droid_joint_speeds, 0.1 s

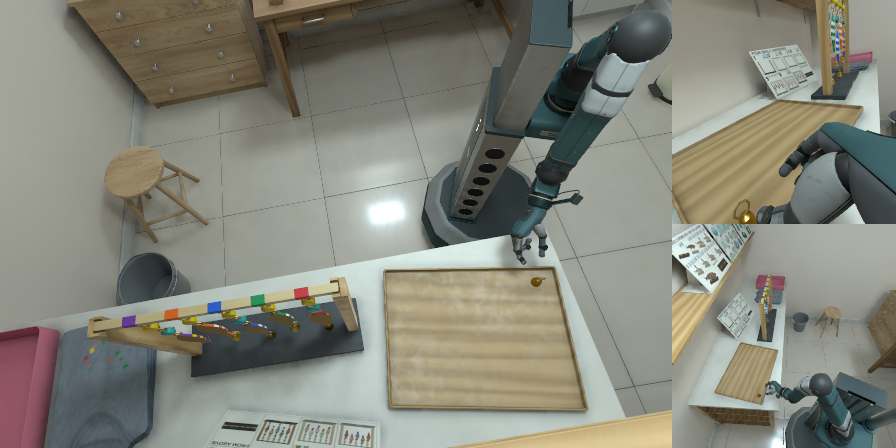R joints 100 30 140 -50 65, 14 -502 868, 44 -65 -62, -83 -56 0, 24, tips 15 20 124, 15 74 125, 6 43 74. Torso joints 568. Base. Camera -334 -933 1908, -19 36 -91, 96 25 -10

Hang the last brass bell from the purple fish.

[-0.02, 0.00, 0.00, -0.01, 0.00, 0.75, 0.000, 0.000, 0.000, 0.000, 0.000, 0.000, 0.000, 0.000, 0.000, 0.000, 0.080, 0.000, -0.01]
